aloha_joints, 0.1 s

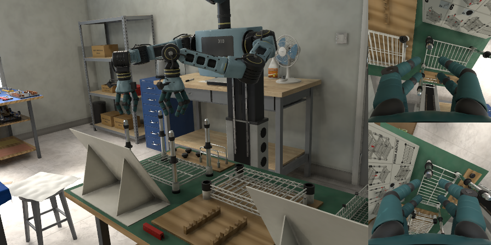R joints 83 26 -82 70 83 -93 -158, 572 -142 301, -1 0 -100, -93 -36 0, 32, tips 19 -24 131, 19 24 131, -19 24 131, -19 -24 131. L joints 70 24 -57 78 65 -107 146, 556 136 324, 1 -1 -100, 20 -98 1, 32, tips 19 24 131, 19 -24 131, -19 -24 131, -19 24 131. Torso joints 831. Base. Camera 1423 1076 627, -67 -69 -26, -70 71 -7
[1.215, 0.421, -0.999, 1.357, 1.139, -1.865, 2.540, 0.29, 0.019, 0.024, 0.131, 0.019, -0.024, 0.131, -0.019, -0.024, 0.131, -0.019, 0.024, 0.131, 1.452, 0.450, -1.425, 1.221, 1.441, -1.621, -2.749, 0.29, 0.019, -0.024, 0.131, 0.019, 0.024, 0.131, -0.019, 0.024, 0.131, -0.019, -0.024, 0.131, 0.831, 0.000, 0.000, 0.000]

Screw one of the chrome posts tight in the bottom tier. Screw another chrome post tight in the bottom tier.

[1.201, 0.345, -1.022, 1.215, 1.084, -1.808, 2.893, 0.29, 0.019, 0.024, 0.131, 0.019, -0.024, 0.131, -0.019, -0.024, 0.131, -0.019, 0.024, 0.131, 1.438, 0.457, -1.438, 1.224, 1.428, -1.594, -2.871, 0.29, 0.019, -0.024, 0.131, 0.019, 0.024, 0.131, -0.019, 0.025, 0.131, -0.019, -0.024, 0.131, 0.831, 0.000, 0.000, 0.000]
